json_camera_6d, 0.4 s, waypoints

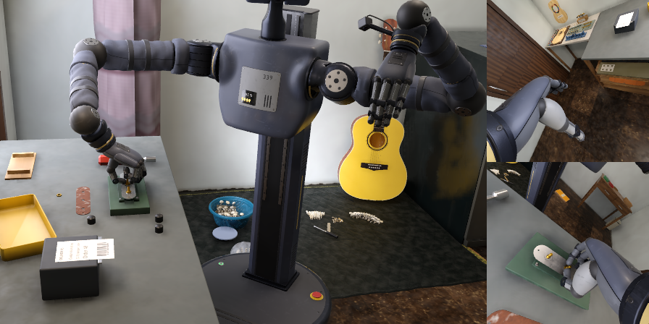R -308 63 1567, -7 91 41, 97 -4 26, 1, tips 17 34 106, 19 57 108, 7 44 67, -9 40 60, -21 40 54. L 301 -109 1280, -6 91 40, 45 -33 83, 96, tips 15 12 123, 21 -106 124, 4 -106 125, -13 -107 122, -28 -104 102. Camera 740, 6 -91 -40
{"right": {"position": [-0.308, 0.063, 1.567], "rotation": [-0.250, -0.409, 0.877, 0.966, -0.044, 0.255], "gripper": 0.001, "thumb": [0.017, 0.034, 0.106], "index": [0.019, 0.057, 0.108], "middle": [0.007, 0.044, 0.067], "ring": [-0.009, 0.040, 0.060], "little": [-0.021, 0.040, 0.054]}, "left": {"position": [0.301, -0.109, 1.280], "rotation": [-0.891, -0.230, 0.391, 0.450, -0.333, 0.828], "gripper": 0.096, "thumb": [0.015, 0.012, 0.123], "index": [0.021, -0.106, 0.124], "middle": [0.004, -0.106, 0.125], "ring": [-0.013, -0.107, 0.122], "little": [-0.028, -0.104, 0.102]}}

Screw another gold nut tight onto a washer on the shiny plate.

{"right": {"position": [-0.310, 0.063, 1.567], "rotation": [0.557, -0.305, 0.772, 0.828, 0.272, -0.490], "gripper": 0.000, "thumb": [0.018, 0.039, 0.104], "index": [0.020, 0.051, 0.105], "middle": [0.007, 0.045, 0.064], "ring": [-0.010, 0.041, 0.057], "little": [-0.021, 0.041, 0.052]}, "left": {"position": [0.301, -0.109, 1.280], "rotation": [-0.891, -0.231, 0.392, 0.451, -0.333, 0.828], "gripper": 0.096, "thumb": [0.015, 0.012, 0.123], "index": [0.021, -0.106, 0.124], "middle": [0.004, -0.106, 0.125], "ring": [-0.013, -0.107, 0.122], "little": [-0.028, -0.104, 0.102]}}
